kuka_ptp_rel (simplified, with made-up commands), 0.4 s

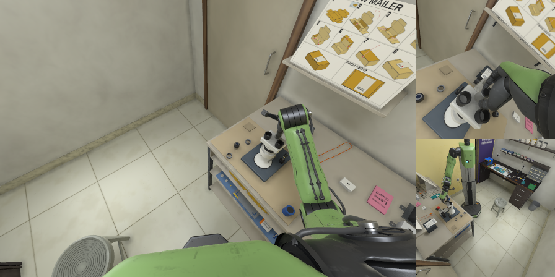R joints 14 26 109 -96 44, 515 -355 261, 0 -1 -100, 72 -70 1, 17, tips 13 25 125, 17 69 125, 6 45 70, -10 41 62. Torso joints 917. Base. Camera 122 -8 822, 57 -6 -82, -11 -99 0

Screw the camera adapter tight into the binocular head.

GRIP(1.6)
SET_thumb({thumb_x -6.9, thumb_y 12.2, thumb_z -0.8})
SET_index({index_x 6.6, index_y -10.9, index_z -0.9})
